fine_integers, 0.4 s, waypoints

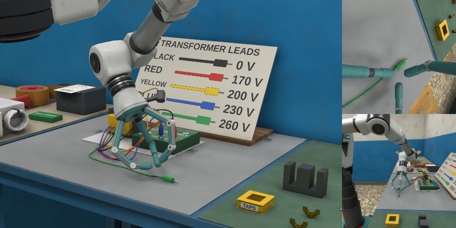R 483 -104 15, -9 -62 -78, -79 -43 43, 21, tips 0 -17 167, 15 8 167, -15 9 167. Camera -419 -819 432, 77 59 -24, 61 -79 2
48251,-10376,1489,22100,-11436,2860,2149,0,-1732,16728,1462,839,16732,-1495,861,16742

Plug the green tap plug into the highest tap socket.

48481,-12239,-977,21969,-11743,2851,1852,0,-1432,16728,1263,739,16733,-1295,761,16742
